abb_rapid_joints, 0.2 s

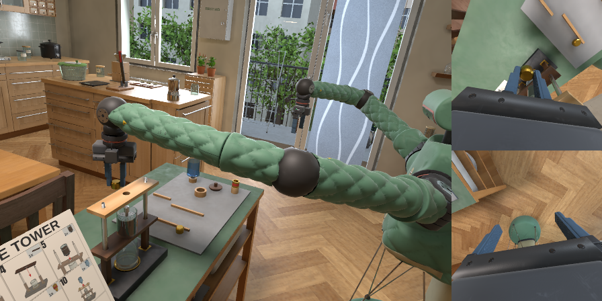R joints 115 49 -94 115 -69 97 -114, 658 -186 261, 0 0 -100, 0 -100 0, 110. L joints 116 51 -118 46 106 -95 117, 902 753 230, 0 0 -100, -82 -57 0, 27. Torso joints 451. Base. Camera 244 1307 660, 45 -82 -35, -86 -51 10
T_ROB_R: MoveAbsJ [115.2,49.0,-93.8,114.7,-68.9,96.8,-113.6], vmax, fine, tool0;
T_ROB_R: g_MoveTo 110.0;
T_ROB_L: MoveAbsJ [115.9,51.2,-117.6,45.9,106.2,-95.5,116.7], vmax, fine, tool0;
T_ROB_L: g_MoveTo 27.4;
Set_torso [450.9];
Set_base [0.0,0.0,0.0];

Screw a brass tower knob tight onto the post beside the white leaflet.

T_ROB_R: MoveAbsJ [115.2,49.1,-93.8,114.8,-69.0,96.7,-113.6], vmax, fine, tool0;
T_ROB_L: MoveAbsJ [119.3,52.2,-118.3,44.1,105.3,-98.9,129.1], vmax, fine, tool0;
T_ROB_L: g_MoveTo 15.2;
Set_torso [452.1];
Set_base [-0.1,0.1,0.0];
